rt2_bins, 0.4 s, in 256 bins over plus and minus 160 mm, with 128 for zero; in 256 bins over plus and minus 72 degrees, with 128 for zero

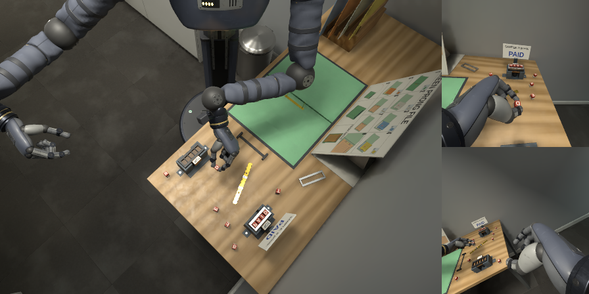R 468 -443 288, -12 81 -57, 99 14 0, 22, tips 15 21 124, 15 73 125, 6 44 74, -10 41 66, -21 39 60. L 499 -23 130, 54 -40 -74, -53 -85 7, 3, tips 15 -34 124, 16 -59 125, 7 -45 63, -10 -43 56, -22 -42 51. Base. Camera 755 -15 981, -36 1 -93, 3 100 -1

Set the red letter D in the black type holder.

0 128 128 128 128 128 128 198 128 128 128 128 128 128 128 128 128 128 128 128 128 128 128 110 72 126 128 132 125 254 128 128 128 128 128 128 128 128 128 128 128 128 128 128 128 128 128 128
